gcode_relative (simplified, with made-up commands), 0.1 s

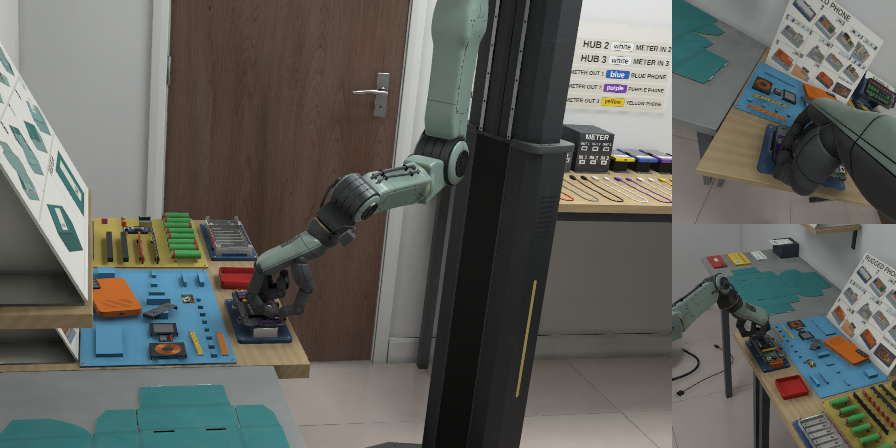R 513 121 34, 6 10 -99, 85 -53 0, 0, tips 22 44 129, 24 68 131, 8 54 76, -13 51 68. Camera 1319 1511 705, -53 -80 -29, -85 53 9

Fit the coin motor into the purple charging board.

G91 G1 X-1.0 Y0.3 Z-0.9
